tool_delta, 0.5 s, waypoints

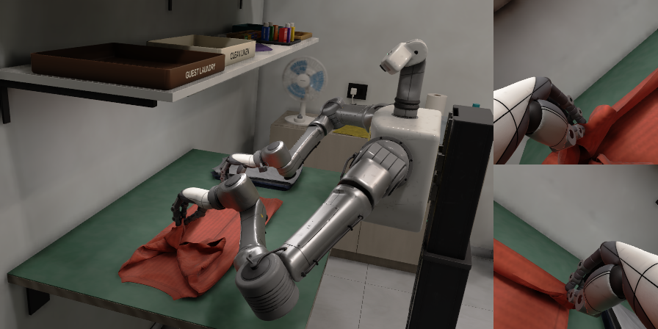R -33 669 1698, -40 90 16, -84 -43 33, 0, tips 19 49 131, 26 60 135, 6 60 135, -11 55 131. L -137 622 1252, -35 92 19, 79 40 -46, 0, tips 18 -49 132, 26 -62 136, 6 -60 135, -11 -54 131. Base. Camera 720, 2 33 94, 100 -6 0

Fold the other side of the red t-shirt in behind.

R500492506496500500500t502523489i496483492m500492496r500499500 L501517515503499497500t502475487i496520491m500509496r500500500 B500500500
